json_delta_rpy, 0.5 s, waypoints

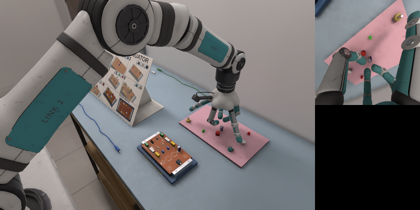R 711 -3 866, -1 0 -100, 100 -2 -1, 19, tips 0 -18 133, 113 -36 129, 11 14 133, -11 14 133, -106 -34 135. Base. Camera 195 -317 1403, 47 64 -61, 77 -63 -7

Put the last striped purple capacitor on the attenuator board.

{"arm": {"position": {"x": 16.4, "y": -1.8, "z": -15.3}, "rotation": {"roll": 0.0, "pitch": -0.4, "yaw": 0.0}, "thumb": {"thumb_x": 0.0, "thumb_y": -0.1, "thumb_z": -0.1}, "index": {"index_x": 0.1, "index_y": 0.1, "index_z": -0.1}, "middle": {"middle_x": 0.2, "middle_y": 0.0, "middle_z": 0.0}, "ring": {"ring_x": -0.2, "ring_y": 0.0, "ring_z": 0.0}, "little": {"little_x": -3.7, "little_y": -1.3, "little_z": -3.6}}}
